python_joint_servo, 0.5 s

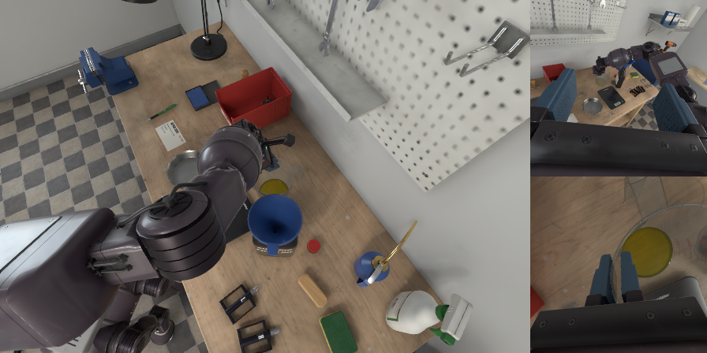R joints 70 85 -99 89 69 -58 -87, 550 -612 121, 14 -42 -90, -89 -46 7, 10. L joints 70 50 -9 116 -68 56 6, 446 83 670, 8 -99 -7, -99 -9 10, 94. Torso joints 309. Camera 188 -722 814, 41 15 -90, 28 -96 -4
right.servo_j([1.223, 1.485, -1.722, 1.548, 1.210, -1.009, -1.513])
right.gripper.move(0.010)
left.servo_j([1.215, 0.874, -0.152, 2.023, -1.181, 0.975, 0.100])
left.gripper.move(0.094)
torso.move(0.309)

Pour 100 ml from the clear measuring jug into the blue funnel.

right.servo_j([1.187, 1.490, -1.668, 1.551, 1.198, -1.028, -1.520])
right.gripper.move(0.000)
left.servo_j([1.218, 0.875, -0.152, 2.022, -1.180, 0.976, 0.101])
torso.move(0.308)
